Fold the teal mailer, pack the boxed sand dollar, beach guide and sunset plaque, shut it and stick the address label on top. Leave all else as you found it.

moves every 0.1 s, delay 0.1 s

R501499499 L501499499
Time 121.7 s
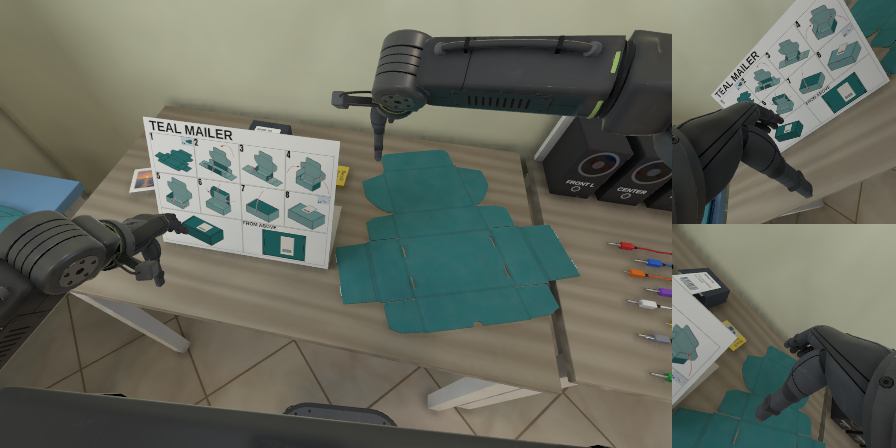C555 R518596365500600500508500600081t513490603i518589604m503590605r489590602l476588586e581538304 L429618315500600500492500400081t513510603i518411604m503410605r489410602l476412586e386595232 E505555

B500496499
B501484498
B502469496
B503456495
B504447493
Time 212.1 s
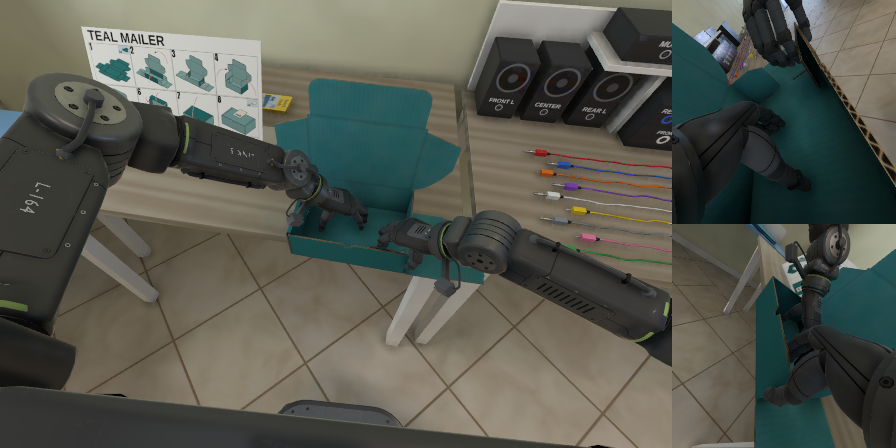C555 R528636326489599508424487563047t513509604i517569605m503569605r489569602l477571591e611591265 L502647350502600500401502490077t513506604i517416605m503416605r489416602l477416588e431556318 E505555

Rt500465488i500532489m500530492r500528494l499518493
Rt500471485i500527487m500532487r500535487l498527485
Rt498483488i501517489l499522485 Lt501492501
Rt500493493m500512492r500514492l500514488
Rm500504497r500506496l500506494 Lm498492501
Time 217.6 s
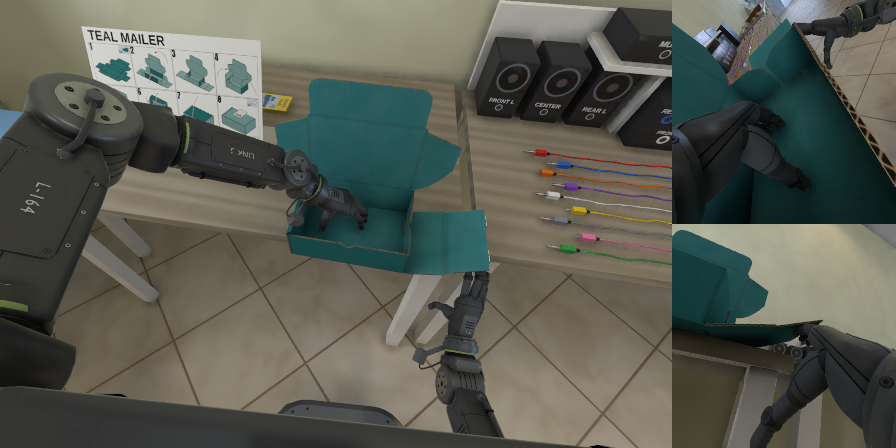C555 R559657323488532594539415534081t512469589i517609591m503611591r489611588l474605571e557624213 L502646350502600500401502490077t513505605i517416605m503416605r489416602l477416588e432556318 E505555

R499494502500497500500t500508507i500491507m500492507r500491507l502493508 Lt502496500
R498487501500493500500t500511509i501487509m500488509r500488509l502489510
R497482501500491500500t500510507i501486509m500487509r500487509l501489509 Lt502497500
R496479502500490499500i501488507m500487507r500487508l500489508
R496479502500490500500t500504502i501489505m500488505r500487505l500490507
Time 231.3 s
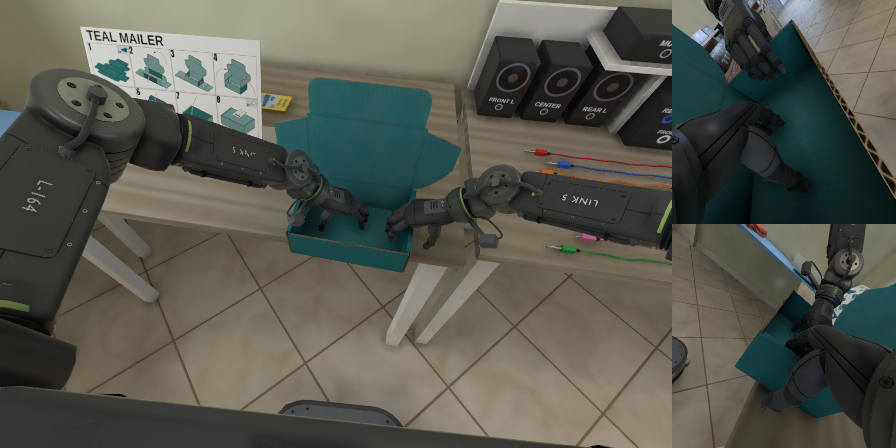C555 R535637336483598495403484521064t513501604i518577606m504578605r490578602l477579590e608565286 L501647350501600501400501490077t512506604i517416605m503416603r489416602l477416588e432555318 E505555

R505461501510506517500
R508463500509509517500
R509471500507512516500l500501500
R511480500506513515500
R512488500506515514500
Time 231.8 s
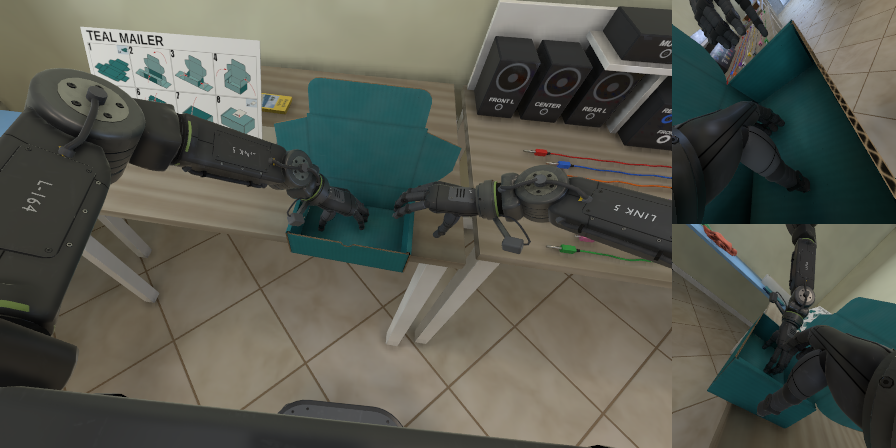C555 R538622337460591512414458528078t513494604i518584605m504584605r490584602l477584588e616566274 L501647350501600501400501490077t512506604i517416605m503416603r489416602l477416588e432555318 E505555

R513493499505516513500
R514495499505517512500
R514496498505517511500
R514496499505517510500
R514497499504518510500
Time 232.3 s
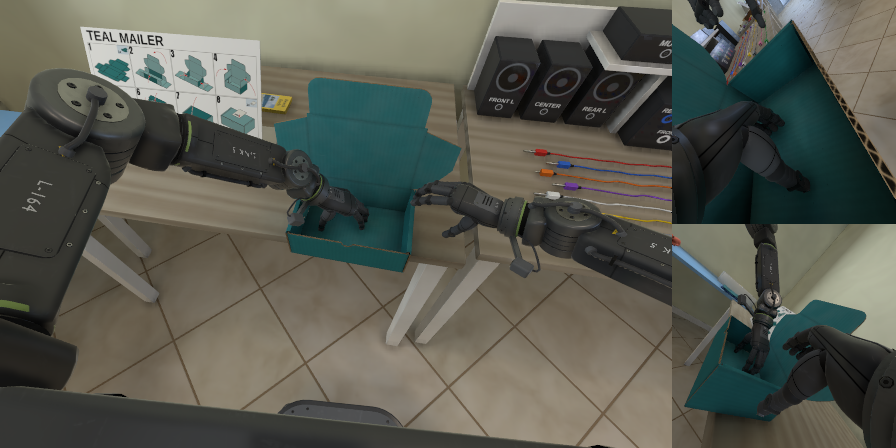C555 R544618336449580531433440543078t513494604i518584605m504584605r490584602l477583588e622572260 L501647350501600501400501490077t512506604i517416605m503416603r489416602l477416588e432555318 E505555

R514496499504519509500
R514496498503519508500
R514495499502519507500
R515495499501519507500
R516495500499520506500
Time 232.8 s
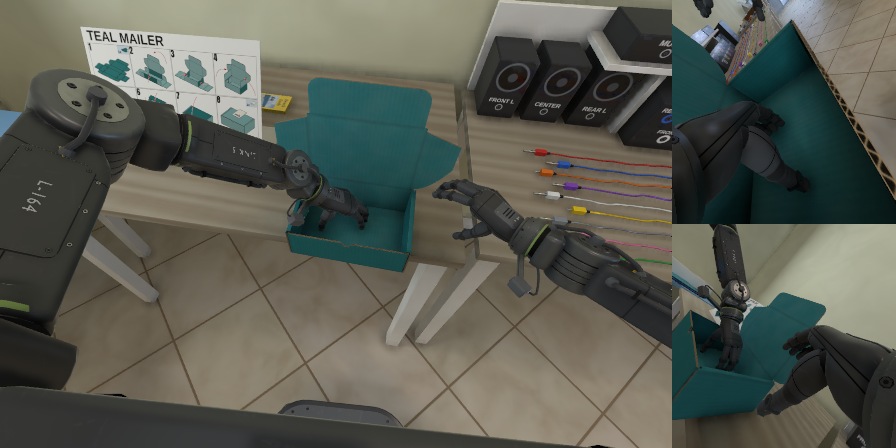C555 R550615336450572549456430557078t513494604i518584605m504584605r490584602l477583588e622581245 L501647350501600501400501490077t512506604i517416605m503416603r489416602l477416588e432555318 E505555

R517495501497521505500
R517494503494521505500
R517494506491520505500
R515494509488517506500
R513495512486515507500
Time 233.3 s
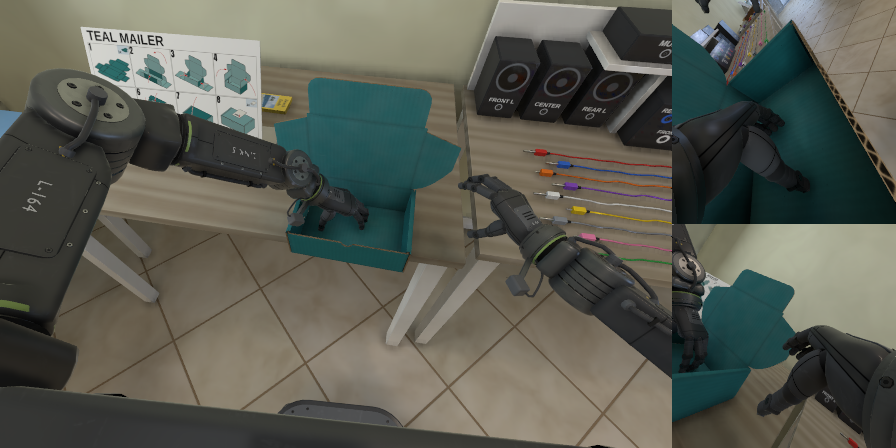C555 R559613337461572557482433572078t513494604i518584605m504584605r490584602l477583588e619589234 L501647350501600501401501490077t512506604i517416605m503416603r489416602l477416588e432555318 E505555

R512496515484512508500
R511497517482510509500
R510498518482508510500
R508499519481507511500
R505499520481505511500
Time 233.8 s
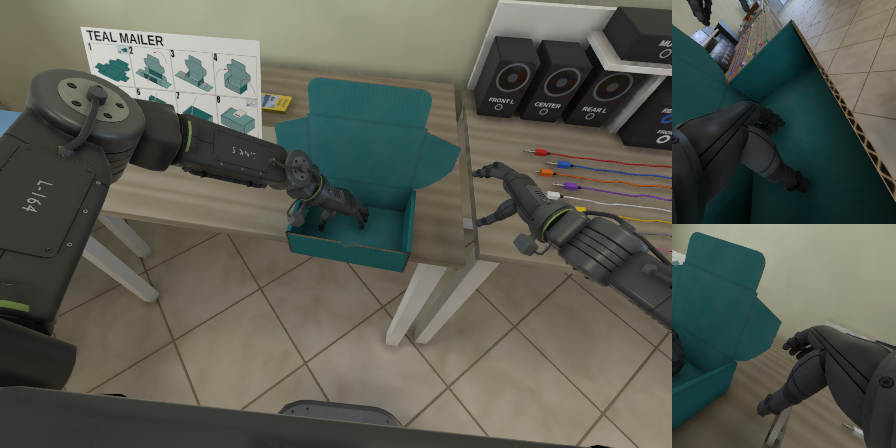C555 R564611343459580543503454589078t513494604i518584605m504584605r490584602l477583588e622583241 L501647350501600501401501490077t512506604i517416605m503416603r489416602l477416588e432555318 E505555

R500499521481504511500
R490501521481501510500
R478502520481498510500
R470502511482493509500
R468502499484491508500
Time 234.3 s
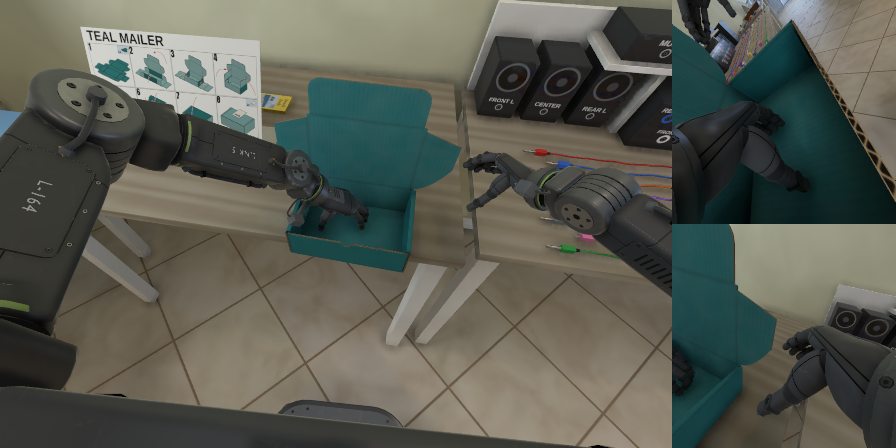C555 R560612351446582520511483598078t513494604i518584605m504584605r490584602l477583588e620581254 L501647350501600501401501490077t512506604i517416605m503416603r489416602l477416588e432555318 E505555

R474502484489492505500
R479502474
R478502471i500500501
R473501474i500498501
R467500483
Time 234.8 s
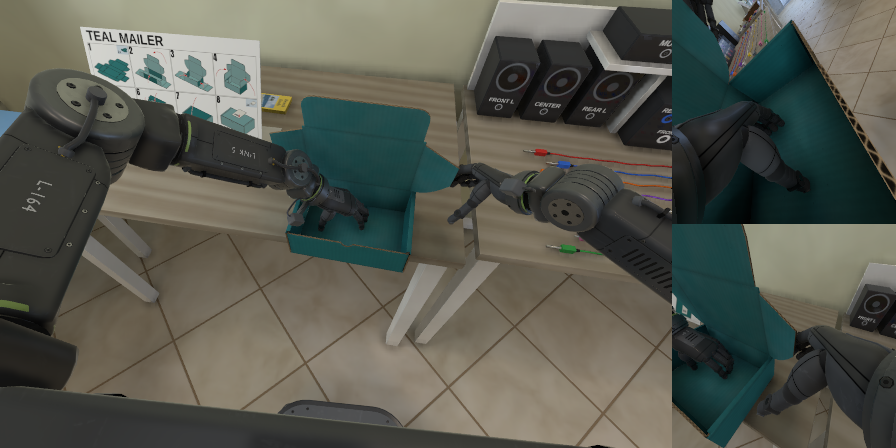C555 R549612342441581505503496600080t513494604i517588604m503585605r490584602l477583588e619581257 L501647350501600501400501490077t512506604i517416605m503416603r489416602l477416588e431555318 E505555

R463499493i502494502
R462498503
R466497509i503496501
R477498509
R488499506
